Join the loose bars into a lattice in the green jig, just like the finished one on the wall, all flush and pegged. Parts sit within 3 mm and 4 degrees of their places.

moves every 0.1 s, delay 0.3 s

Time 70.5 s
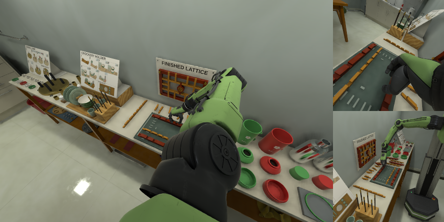C548 R514673382500598482408506538035t515522624i524572625m506572625r490540566e557566343 E435548

B573500500
B572500500
B569500500
B566500500
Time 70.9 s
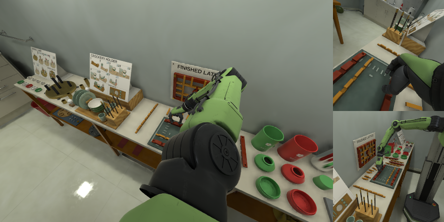C548 R514673382500598482408507538035t515522624i524572625m506572625r490540566e557566343 E435548

B563500500
B558500499
B552500499
B545500500
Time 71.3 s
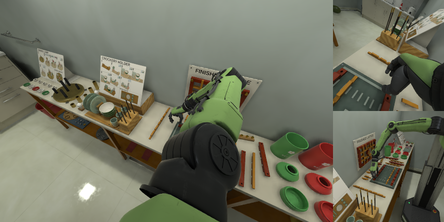C548 R514673382500598482408507538035t515522624i524572625m506572625r490540566e557566343 E435548

B537500500
B527500500
B519500500
B510500500
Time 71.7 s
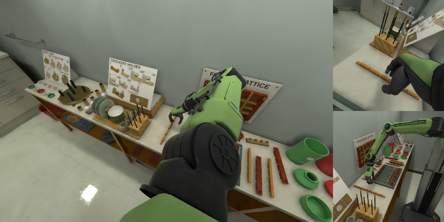C549 R515673382500598482408507538035t515522624i524572625m506572625r490540566e557566343 E435548

hold
hold
hold
hold
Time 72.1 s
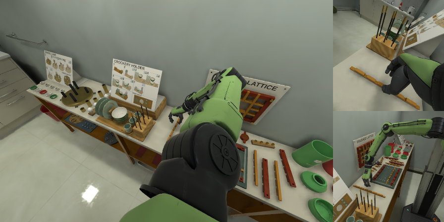C548 R515673382500598482408507538035t515522624i524572625m506572625r490540566e555566344 E435548

hold
R499501500
R500506500e500506500
R500514500e500514500
